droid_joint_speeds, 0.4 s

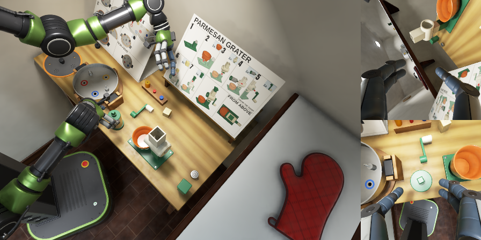R joints -33 -10 113 34 -73 94, 412 50 115, 40 14 -91, 33 -94 0, 72, tips 0 -45 146, 12 44 147, -12 44 147. L joints 5 37 65 40 -91 -121, 670 70 285, -22 -93 -30, 55 13 -82, 60, tips 0 39 146, 12 -38 146, -12 -38 147. Torso joints 749. Camera 442 -413 961, 25 37 -90, 92 -38 10

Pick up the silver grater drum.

[0.03, 0.07, -0.28, 0.06, 0.15, -0.15, 0.50, 0.000, 0.008, 0.000, 0.000, -0.008, 0.000, 0.000, -0.008, 0.000, 0.00, 0.00, 0.00, 0.00, 0.00, 0.00, 0.52, 0.000, 0.000, 0.000, 0.000, 0.000, 0.000, 0.000, 0.000, 0.000, 0.000]
